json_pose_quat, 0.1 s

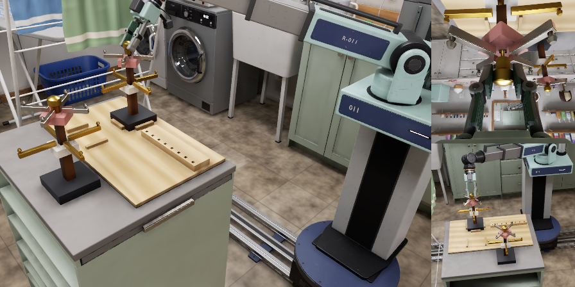R 625 -593 269, 61 -1 -79, 2 100 0, 28. Base. Camera 1222 390 635, -60 -60 -53, -72 69 4
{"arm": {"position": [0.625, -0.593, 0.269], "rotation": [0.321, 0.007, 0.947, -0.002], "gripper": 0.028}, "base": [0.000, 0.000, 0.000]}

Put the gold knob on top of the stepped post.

{"arm": {"position": [0.625, -0.593, 0.263], "gripper": 0.001}}
